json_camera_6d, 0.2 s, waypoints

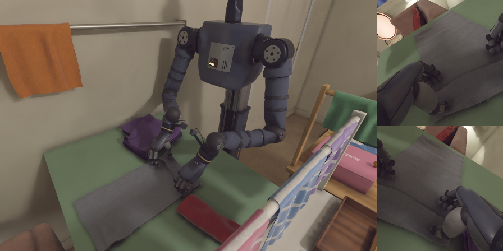R -116 164 908, 14 90 40, -77 36 -53, 49, tips 15 15 124, 21 78 125, 4 80 125, -12 80 121, -28 81 109. L -14 231 805, -13 73 67, 77 -36 54, 50, tips 15 -14 124, 21 -78 125, 4 -79 125, -12 -79 121, -28 -81 109. Base. Camera 1441, 3 -85 -53
{"right": {"position": [-0.116, 0.164, 0.908], "rotation": [0.625, 0.235, -0.745, -0.768, 0.357, -0.532], "gripper": 0.049, "thumb": [0.015, 0.015, 0.124], "index": [0.021, 0.078, 0.125], "middle": [0.004, 0.080, 0.125], "ring": [-0.012, 0.080, 0.121], "little": [-0.028, 0.081, 0.109]}, "left": {"position": [-0.014, 0.231, 0.805], "rotation": [-0.631, -0.578, 0.516, 0.765, -0.358, 0.535], "gripper": 0.050, "thumb": [0.015, -0.014, 0.124], "index": [0.021, -0.078, 0.125], "middle": [0.004, -0.079, 0.125], "ring": [-0.012, -0.079, 0.121], "little": [-0.028, -0.081, 0.109]}, "base": [0.000, 0.000, 0.000]}

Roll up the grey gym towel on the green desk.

{"right": {"position": [-0.114, 0.163, 0.909], "rotation": [0.626, 0.237, -0.743, -0.768, 0.353, -0.534], "gripper": 0.055, "thumb": [0.015, 0.011, 0.124], "index": [0.021, 0.082, 0.125], "middle": [0.004, 0.082, 0.125], "ring": [-0.012, 0.083, 0.121], "little": [-0.028, 0.084, 0.109]}, "left": {"position": [-0.012, 0.230, 0.806], "rotation": [-0.631, -0.580, 0.515, 0.765, -0.354, 0.537], "gripper": 0.057, "thumb": [0.015, -0.011, 0.124], "index": [0.021, -0.083, 0.125], "middle": [0.004, -0.084, 0.125], "ring": [-0.012, -0.083, 0.121], "little": [-0.028, -0.085, 0.109]}, "base": [0.000, 0.000, 0.000]}
